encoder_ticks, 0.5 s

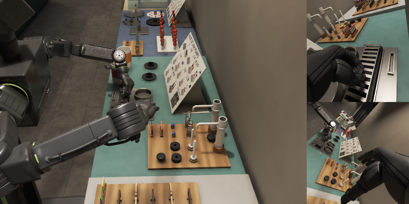R joints 132 75 -118 92 148 -70 -58, 475 -303 410, 11 32 -94, 30 89 34, 81, tips 13 -10 103, 18 89 104, 3 90 105, -11 90 102, -24 88 86. L joints 3 66 -16 91 109 -67 -51, 402 353 62, -24 -24 -94, -62 78 -4, 9, tips 13 -29 104, 20 -50 105, 5 -50 105, -9 -35 48, -18 -35 43. Torso joints 753. Base. Camera 458 -961 957, 6 81 -58, 100 -8 -1
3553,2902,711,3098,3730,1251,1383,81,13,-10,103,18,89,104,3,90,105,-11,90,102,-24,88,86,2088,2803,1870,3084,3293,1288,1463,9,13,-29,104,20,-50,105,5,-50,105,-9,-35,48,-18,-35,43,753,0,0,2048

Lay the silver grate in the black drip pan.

3553,2903,711,3098,3730,1251,1383,81,13,-10,103,18,89,104,3,90,105,-11,90,102,-24,88,86,2094,2775,1857,3053,3278,1292,1436,0,14,-40,101,19,-45,103,5,-45,103,-9,-36,48,-18,-34,44,753,0,0,2048
